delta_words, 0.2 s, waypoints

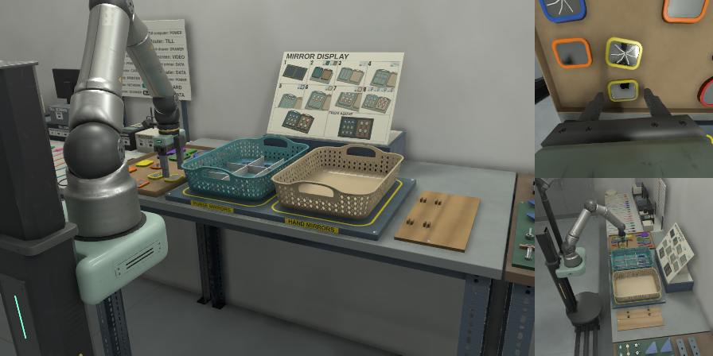R -316 460 1415, 0 100 0, 40 0 92, 72. Base. Camera 479, -1 33 94, 100 4 0

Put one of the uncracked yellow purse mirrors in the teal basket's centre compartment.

R down 19 near 1 B500499500
